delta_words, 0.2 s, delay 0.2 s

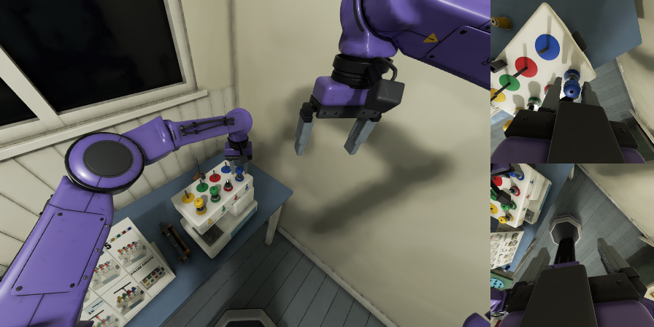R 160 198 261, 0 100 0, 100 0 3, 94. L -23 460 456, 0 100 0, 100 0 2, 40. Base. Camera 1465, 0 68 73, 100 0 0

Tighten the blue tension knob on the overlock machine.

R right 0 L left 1 up 1 ccw 59 B500500500
